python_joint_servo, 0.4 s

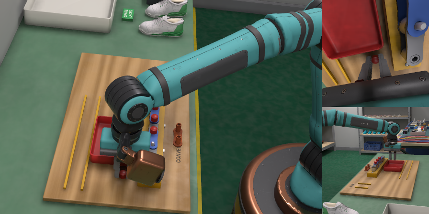R joints -7 16 87 0 77 -60, 810 96 29, 0 0 -100, -92 39 0, 17. Camera 1132 929 972, -33 -70 -63, -93 35 10
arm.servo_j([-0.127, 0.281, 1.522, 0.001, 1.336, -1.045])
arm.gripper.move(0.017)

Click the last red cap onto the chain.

arm.servo_j([-0.126, 0.271, 1.499, 0.001, 1.370, -1.046])
arm.gripper.move(0.000)
